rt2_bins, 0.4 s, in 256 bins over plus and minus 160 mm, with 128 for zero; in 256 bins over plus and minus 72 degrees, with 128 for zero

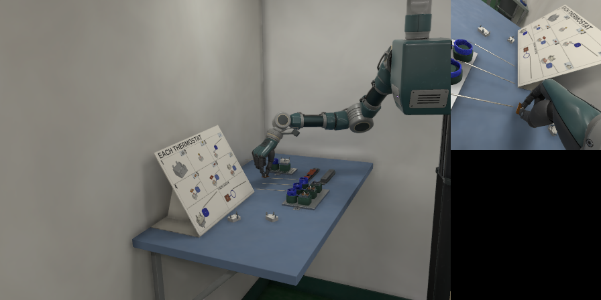R 556 -220 58, 2 0 -100, 67 74 1, 0, tips 15 39 124, 16 56 125, 7 45 65, -10 42 58, -22 41 52. Base. Camera 365 1502 642, 19 -94 -27, -98 -19 -5

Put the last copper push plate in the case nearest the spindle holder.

0 62 148 164 139 129 83 255 128 128 128 128 128 128 128 128 128 128 128 128 128 128 128 128 128 128
